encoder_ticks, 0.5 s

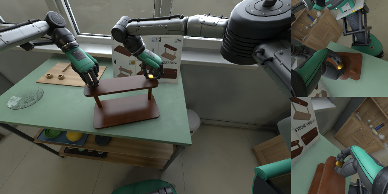R joints 110 15 -110 72 92 -113 154, 537 -134 171, 0 0 -100, -22 -97 0, 18, tips 14 28 124, 24 60 125, 6 63 125, -10 43 56, -22 42 51. L joints 99 28 -93 57 129 -99 -106, 531 133 171, 0 -2 -100, 74 68 -1, 18, tips 16 -32 124, 24 -65 125, 6 -64 125, -10 -43 56, -22 -42 51. Torso joints 246. Base. Head -11 41. Camera 135 -16 496, 65 -15 -75, -20 -98 2
3303,2222,801,2872,3093,766,3806,18,14,28,124,24,60,125,6,63,125,-10,43,56,-22,42,51,3174,2364,986,2699,3515,917,846,18,16,-32,124,24,-65,125,6,-64,125,-10,-43,56,-22,-42,51,246,0,0,2048,1918,2518

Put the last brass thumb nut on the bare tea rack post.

3321,2221,783,2889,3108,778,3797,18,14,28,124,24,61,125,6,64,125,-11,43,56,-22,42,52,3180,2371,984,2717,3511,929,873,18,16,-31,124,24,-66,125,6,-64,125,-10,-43,56,-22,-42,51,246,0,0,2048,1918,2518
